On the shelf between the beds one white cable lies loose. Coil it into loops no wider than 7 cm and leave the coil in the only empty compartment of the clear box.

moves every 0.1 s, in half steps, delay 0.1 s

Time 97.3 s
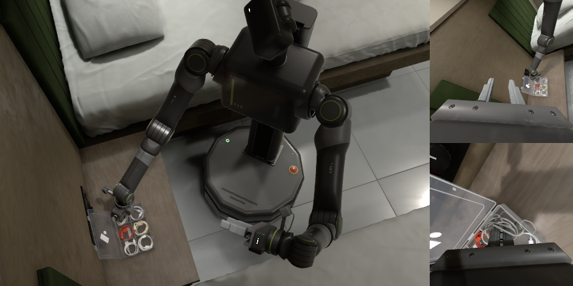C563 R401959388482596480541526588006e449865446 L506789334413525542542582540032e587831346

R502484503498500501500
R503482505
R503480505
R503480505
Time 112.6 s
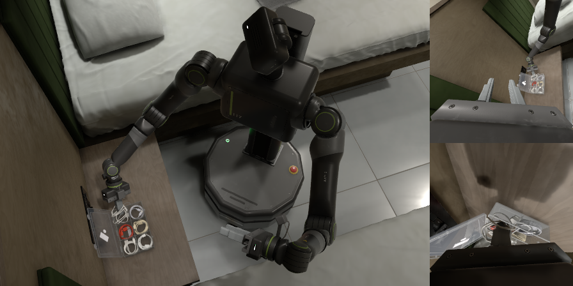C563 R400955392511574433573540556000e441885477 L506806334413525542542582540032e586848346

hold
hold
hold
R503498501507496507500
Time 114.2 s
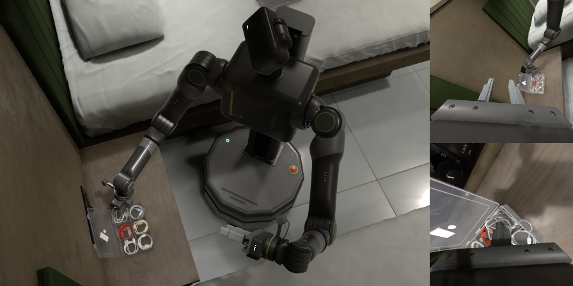C563 R399953391478593471536536586000e450889469 L506806334413525542542582540032e586848346

R499500503513484530500
R499500503510484529500
R499498503510484529500
R498498501510484529500
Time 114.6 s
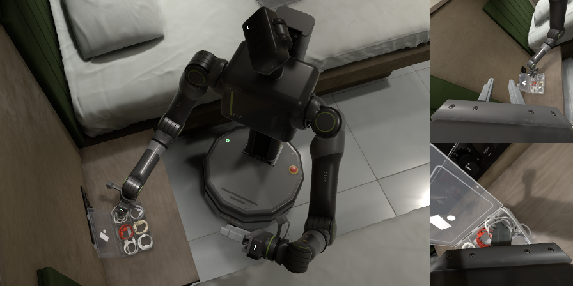C563 R399953392460589476518533593000e456892468 L506806334413525542542582540032e586848346

R501498502510484529500
R499498503510484529500
R498498501510484529500
R500498500510484529500
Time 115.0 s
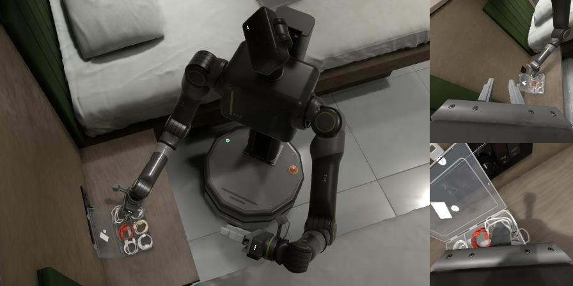C563 R399953392445580477499527596000e463894468 L506806334413525542542582540032e586848346

R501498502512484528500
R501496502511484526500
R500496500509488523500
R500498500505494514500
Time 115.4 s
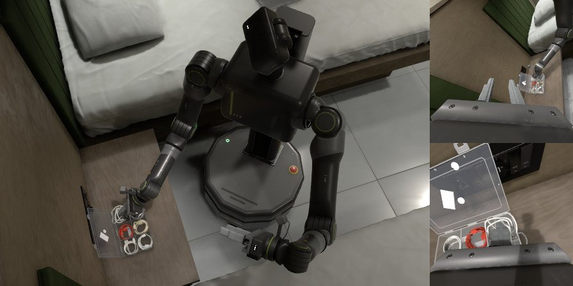C563 R399952392431568476482516597000e470896468 L506806334413525542542582540032e586848346

R501498502501498504500
hold
hold
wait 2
R498500501
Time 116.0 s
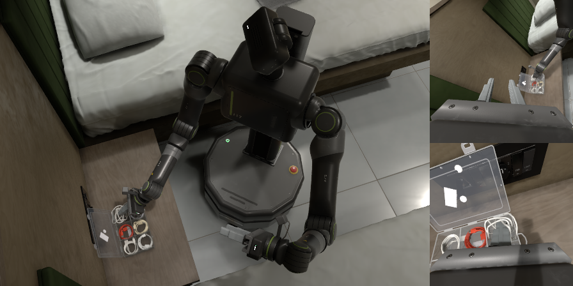C563 R399952392430567475480515597000e470896468 L506806334413525542542582540032e586848346

hold
hold
hold
R494504499
R491510497
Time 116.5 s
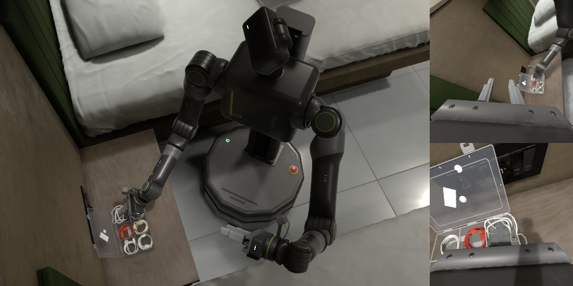C563 R399953392430567475480515597000e470896468 L506806334413525542542582540032e586848346

R492514496
R495518496
R497520499
R501518502497500499500
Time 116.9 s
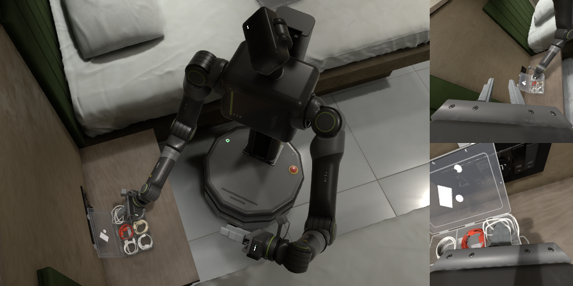C563 R397956391430567476480515597000e468896465 L506806334413525542542582540032e586848346

R504512502
R507508503
hold
hold
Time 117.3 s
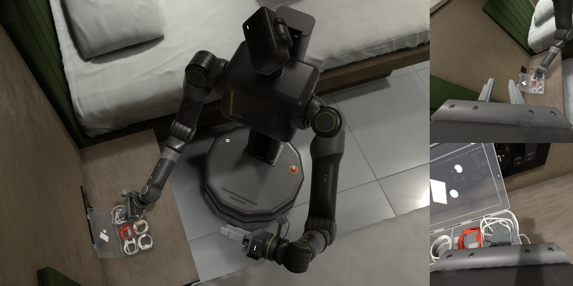C563 R397959391430567475480516597000e469895465 L506806334413525542542582540032e586848346

hold
R505496504502500499500
R508494504
R511492505
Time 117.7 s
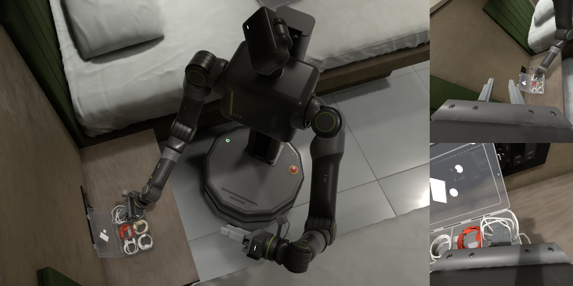C563 R398959391430567475480515597000e469896465 L506807334413525542542582540032e586848346

R511490505
R511490505501500502500
R509490503
R507494503
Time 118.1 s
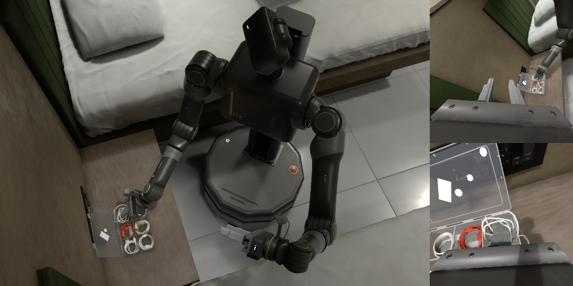C563 R400958392430567476480515597000e471896467 L506806334413525542542582540032e586848346

hold
hold
R498500501500502490500
R498500501501504477500
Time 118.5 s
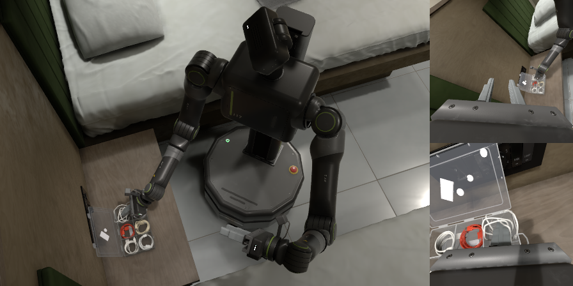C563 R401958392431568476481515597000e471896467 L506806334413525542542582540032e586848346

R497498499504506471500
R497500499504508468500
R498502501503508466500
R498502501502508464500
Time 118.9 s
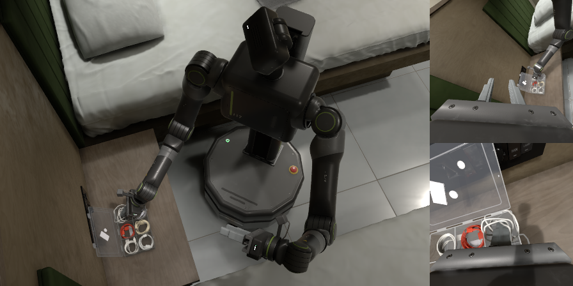C563 R400958392444580480488516598000e465895465 L506806334413525542542582540032e586848346

R498504501501508466500
R497506499502510467500
R497504499500512468500
R500502500498516472500
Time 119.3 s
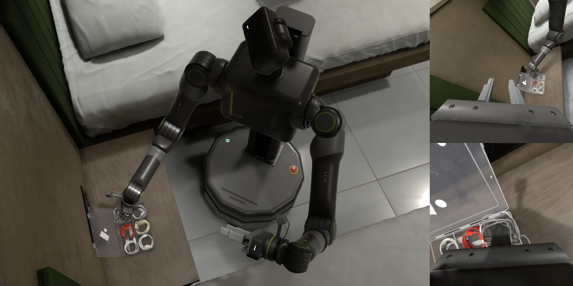C563 R399959392468593485500516599000e453889461 L506806334413525542542582540032e586848346

R501502502495522482500
R500500500495528489500
R500500500494532492500
R500500500493532493500
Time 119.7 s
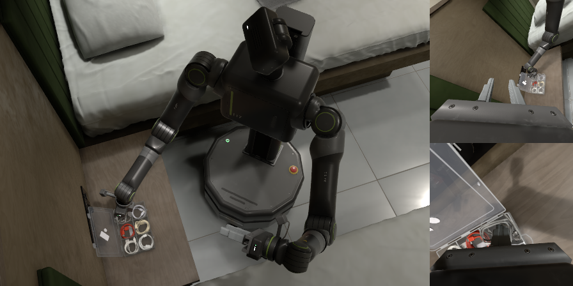C563 R399960392478596486520519596000e450887458 L506806334413525542542582540032e586848346

R500500500493532493500
R500498500493534493500
R500498500494534495500
R501498502492534496500
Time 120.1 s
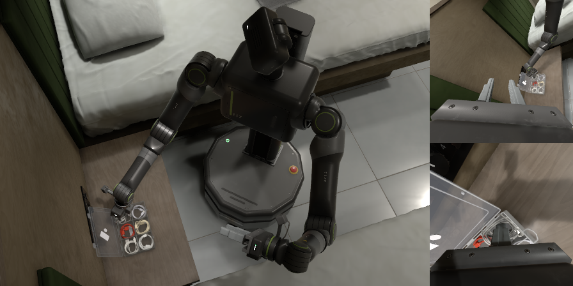C563 R399960391479597486545522587000e449887458 L506806334413525542542582540032e586848346

R501498502492534496500
R501498502492534496500
R501498502492534496500
R501498502492534496500
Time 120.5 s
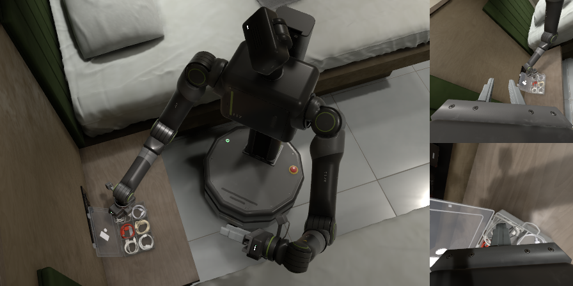C563 R399960391479597486564524573000e450887458 L506806334413525542542582540032e586848346

R501498502494534495500
R501498502494534495500
R500498500492534496500
R501498502492534496500
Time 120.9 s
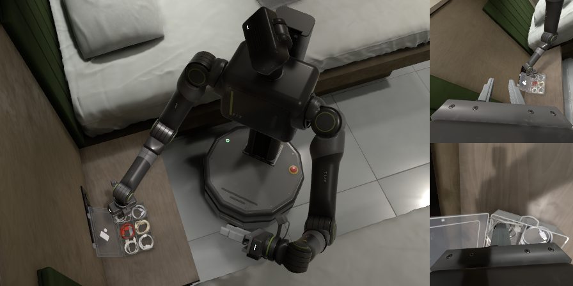C563 R399960391479597487582525552000e450887458 L506806334413525542542582540032e586848346

R501498502492534496500
R503498501492534496500
R503498501492534496500
R501498502494534495500
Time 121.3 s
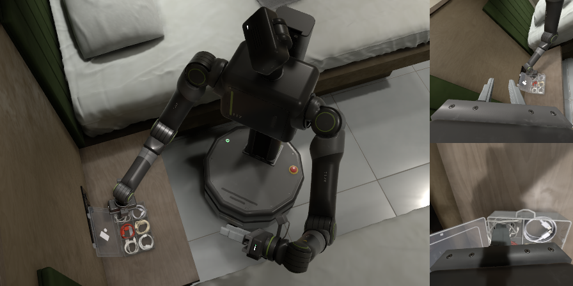C563 R399960391479597486594524524000e450887458 L506806334413525542542582540032e586848346

R500498500494530495500
R500496500493526497500
R501498502496516498500
hold
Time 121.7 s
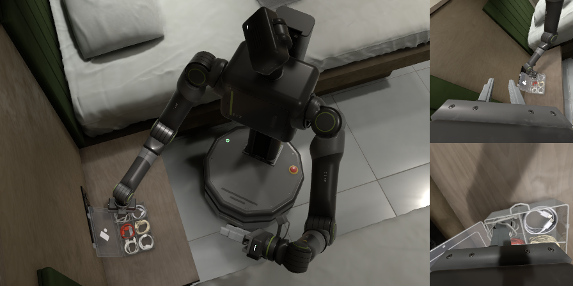C563 R399960391479597486598522504000e450887458 L506806334413525542542582540032e586848346

hold
hold
hold
hold
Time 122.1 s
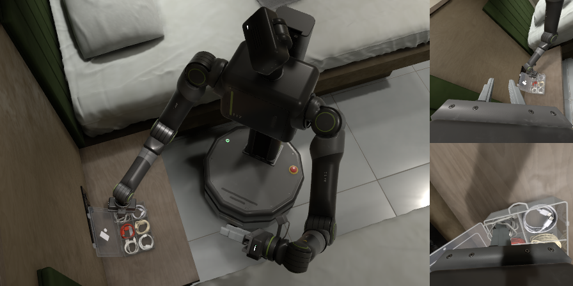C563 R399960391479597486598521502000e450887458 L506806334413525542542582540032e586848346

R503496501
hold
hold
hold
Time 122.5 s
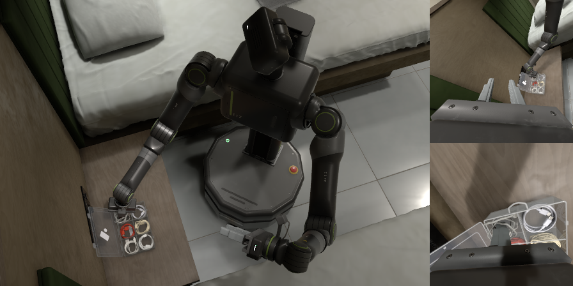C563 R399960391479597486598521502000e450887458 L506806334413525542542582540032e586848346

R501492502
R504484502
R505478504
R506476505
R505476504
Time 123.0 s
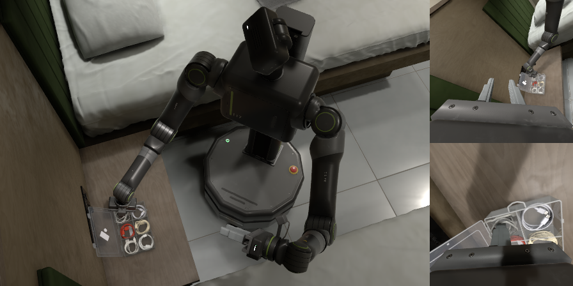C563 R400958392479597486598521502000e450887459 L506806334413525542542582540032e586848346

R505476504
R506476505
R506476505
R505480504
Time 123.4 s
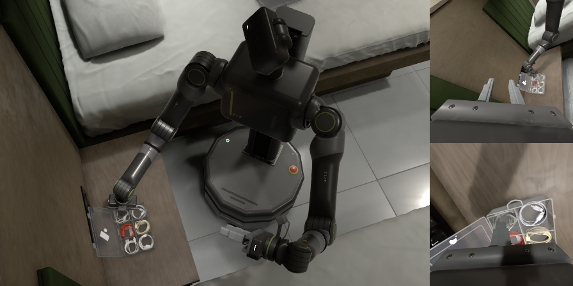C563 R401952393479597486598521502000e450888463 L506806334413525542542582540032e586848346

R504484502
R503490501
hold
R501498502
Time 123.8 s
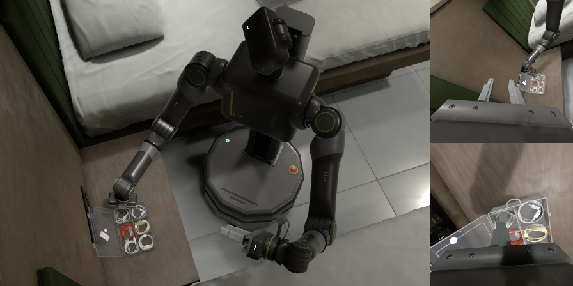C563 R402949393479597486598521502000e450888463 L506806334413525542542582540032e586848346

hold
R501496502501496502518
R505490504506484505500
R508482504513468508500
R509476506521452510500
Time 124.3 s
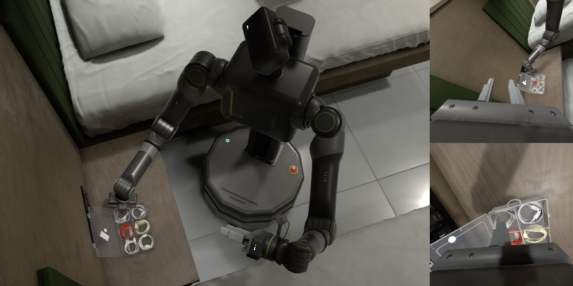C563 R402948393479597487597523507000e450888463 L506806334413525542542582540032e586848346

R507476507526442509500
R507482507531438506500
R506490508533438502500
R505494507532438497500
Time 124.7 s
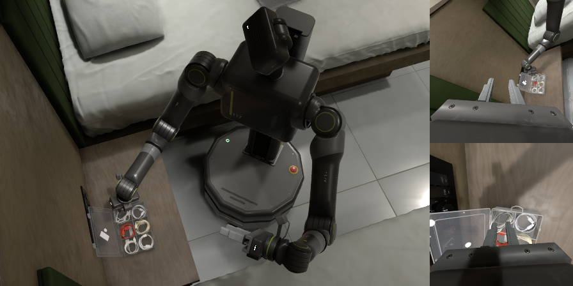C563 R404944394476597498581521555018e451888460 L506806334413525542542582540032e586848346

R505496507534438496500
R505494507535438498500
R505494507533438499500
R503494508532438497500
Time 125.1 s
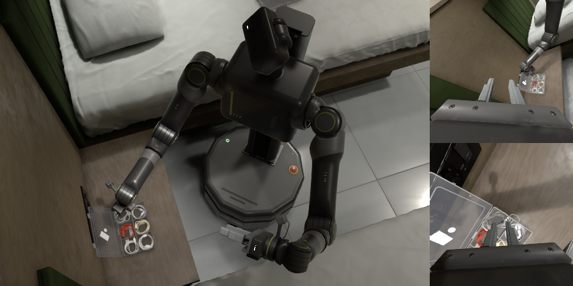C563 R404943396477597510551503586018e452887455 L506806334413525542542582540032e586848346

R503494508532438497500
R502492506533438499500
R502492506533440499500
R502494503528448498500
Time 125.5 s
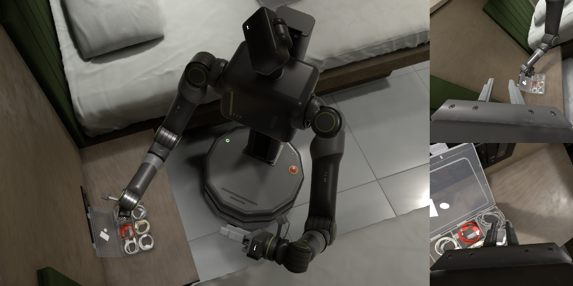C563 R405942397471593522507479598018e454886450 L506806334413525542542582540032e586848346

R501496504520460498500
R502496503512478499500
hold
hold
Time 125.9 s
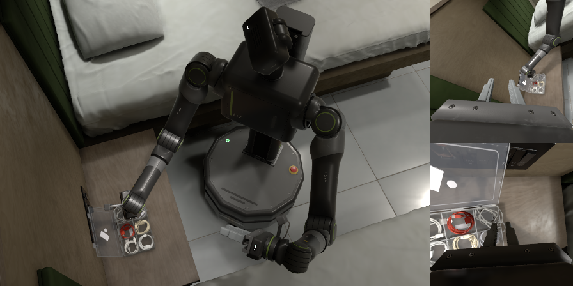C563 R405942397465589527478464590018e457887448 L506806334413525542542582540032e586848346

hold
R493510505
R487522509
R485530513
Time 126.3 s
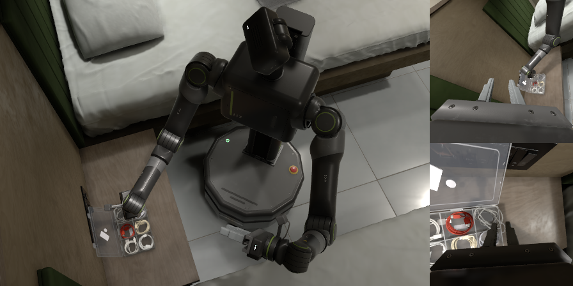C563 R404943398464589527478464590018e457887448 L506806334413525542542582540032e586848346

R483534514
R485532513
R488524511
R495512506
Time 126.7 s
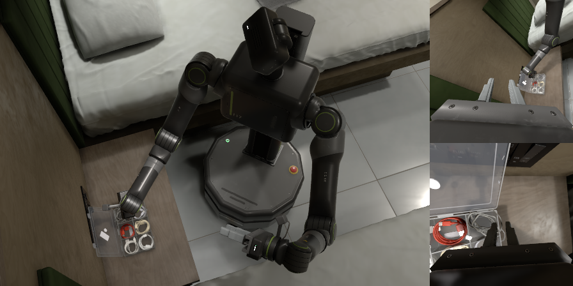C563 R400951400464589527478464590018e455886449 L506806334413525542542582540032e586848346

R499502503
R501498502
hold
R501498502499500498482
hold
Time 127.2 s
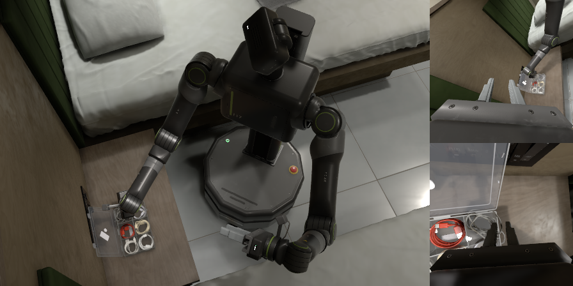C563 R400952401465590527477464591018e454886449 L506806334413525542542582540032e586848346

R499498503500500500500
hold
hold
hold
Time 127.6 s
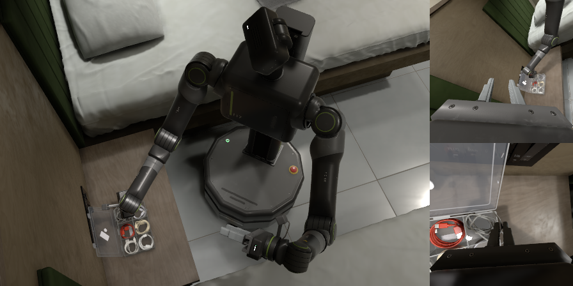C563 R400952401465590527477464591003e454886449 L506806334413525542542582540032e586848346

hold
hold
hold
hold
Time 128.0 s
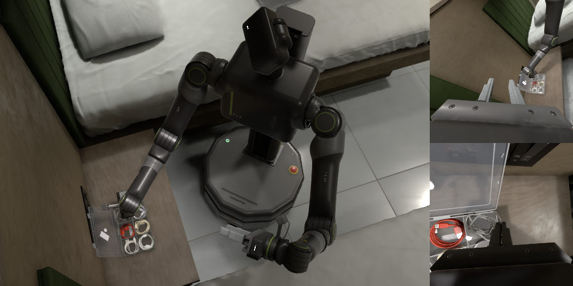C563 R400952401465590527477464591002e454886449 L506806334413525542542582540032e586848346

R503494501497504502500
R506488501493510505500
R507484503491514504500
R507484503489516505500
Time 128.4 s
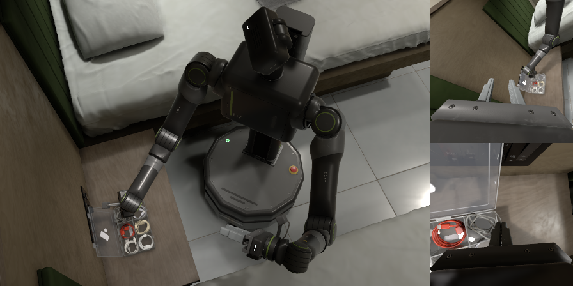C563 R400950401464590526483467593002e455887450 L506806334413525542542582540032e586848346

R507484503487518506500
R509488503485522506500
R509490503481524508500
R511490502481526508500
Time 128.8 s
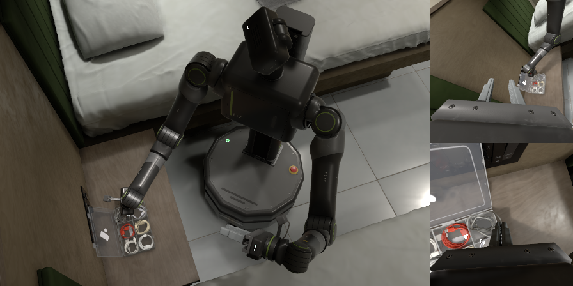C563 R402948401464591521498477597002e456888454 L506806334413525542542582540032e586848346

R512492504483524507500
R509492503485520506500
R505496504491512504500
hold
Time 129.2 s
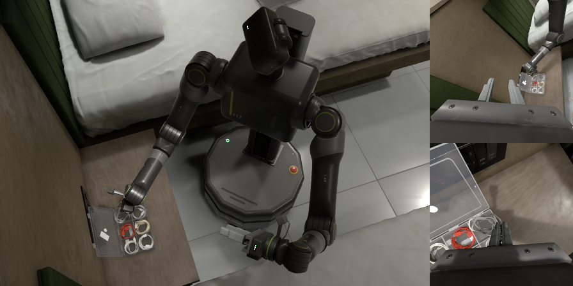C563 R404946402462591516515489598002e458891458 L506806334413525542542582540032e586848346

hold
hold
hold
hold
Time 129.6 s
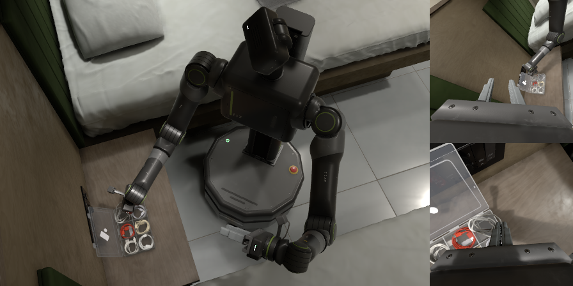C563 R404946402462591516516489598002e458891458 L506806334413525542542582540032e586848346

R502498499493508497500
R501496497488518496500
R502494499484522494500
R502494499483524493500
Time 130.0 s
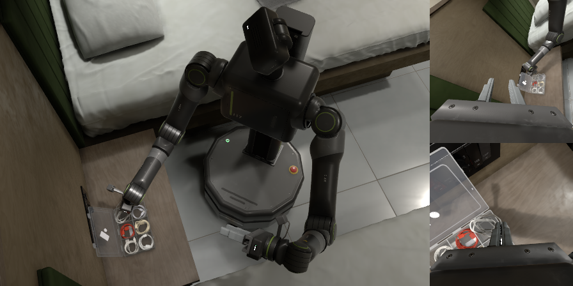C563 R404946401465593514524495597002e457891459 L506806334413525542542582540032e586848346

R502496499482526491500
R501496497480528492500
R502496496481528494500
R502494496481526494500
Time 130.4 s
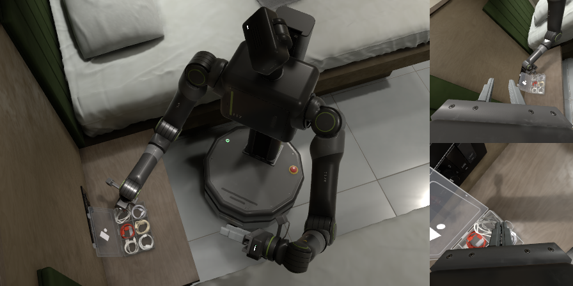C563 R404945401473596506543507590002e454890462 L506806334413525542542582540032e586848346

R501496497482526491500
R502498496483526490500
R503500493483526490500
R503500493485526489500
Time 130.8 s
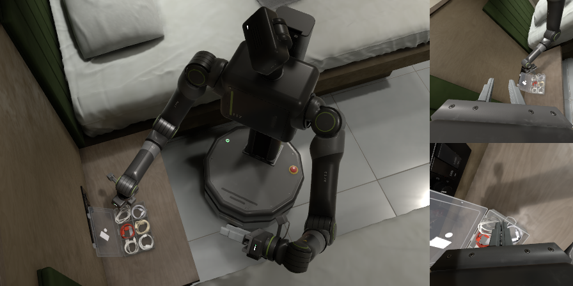C563 R404945399480598498561514578002e451889465 L506806334413525542542582540032e586848346

R503502493485528489500
R502502492485528489500
R503502493485526489500
R503500493484526487500
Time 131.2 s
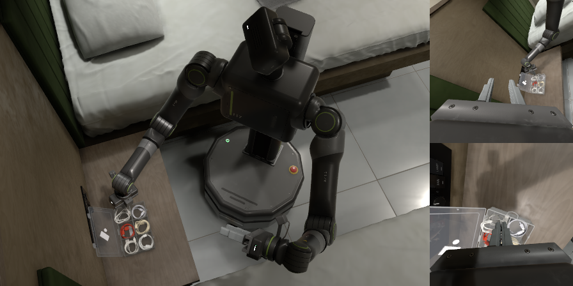C563 R405946398487599490577516561002e449888466 L506806334413525542542582540032e586848346

R503500493484526487500
R502500492485526489500
R503500493486524490500
R502500496489520491500
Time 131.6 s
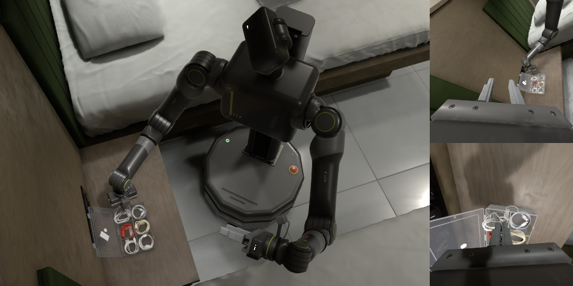C563 R405946396493598480589515543002e446887469 L506806334413525542542582540032e586848346

R501500497494510495500
hold
hold
hold
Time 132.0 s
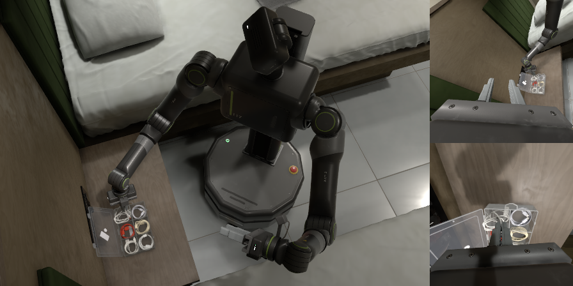C563 R405947395495597477592513536002e446887470 L506806334413525542542582540032e586848346

hold
R501504502
R500514500
R500520500498502501500
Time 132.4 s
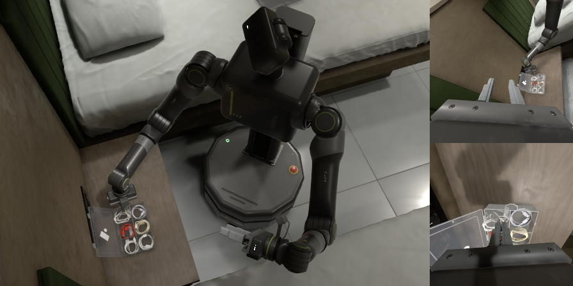C563 R405948395495597477592513536002e446887470 L506806334413525542542582540032e586848346

R498522501
R499522503
R501518502
R503516501502500499500
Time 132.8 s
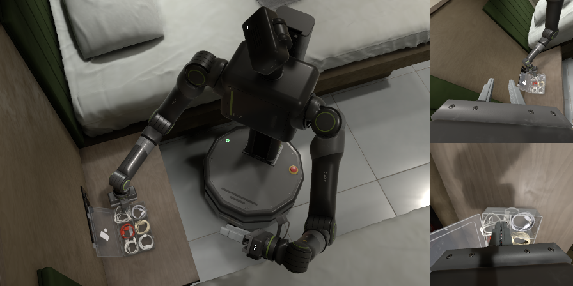C563 R405953395495597477592514536002e447888469 L506806334413525542542582540032e586848346

R503516501
R502514499501500497500
R503514501
R501512502501498497500
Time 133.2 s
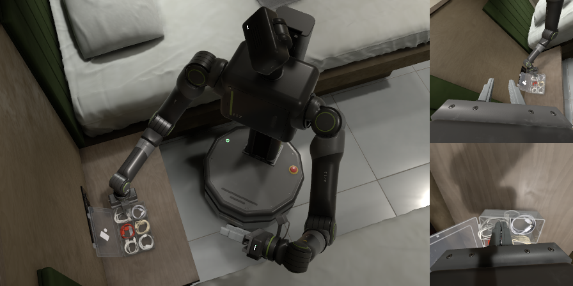C563 R405957395496597477593512536002e447887467 L506806334413525542542582540032e586848346

R501510502
hold
hold
hold
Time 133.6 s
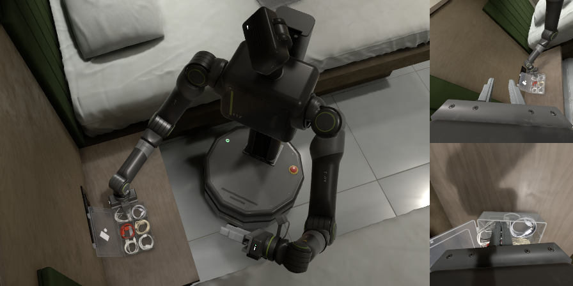C563 R405958395498597478592511536002e447887466 L506806334413525542542582540032e586848346

R500500500500500500511
hold
R503498501
hold
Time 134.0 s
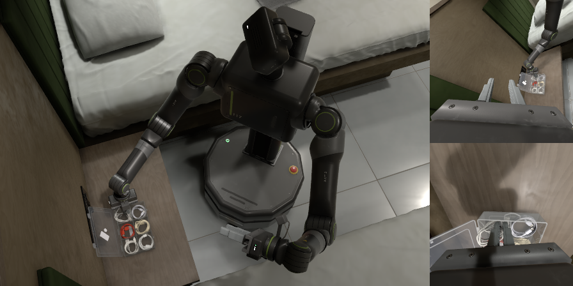C563 R405958395498597478592511537013e447887466 L506806334413525542542582540032e586848346

R501498502
hold
hold
hold
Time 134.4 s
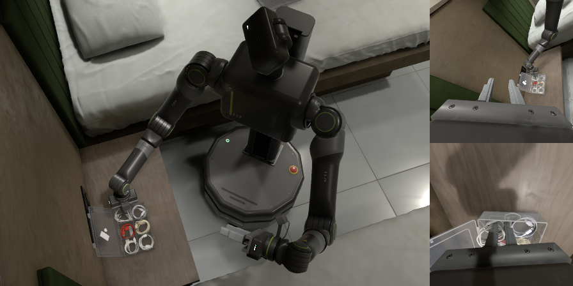C563 R405958395498597478592511536013e447887466 L506806334413525542542582540032e586848346

hold
hold
hold
hold
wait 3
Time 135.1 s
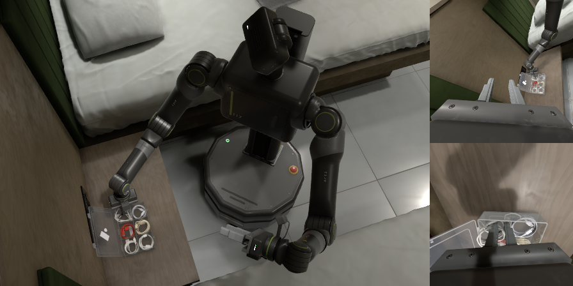C563 R405958395498597478592511537013e447887466 L506806334413525542542582540032e586848346

hold
hold
hold
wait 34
R502490503
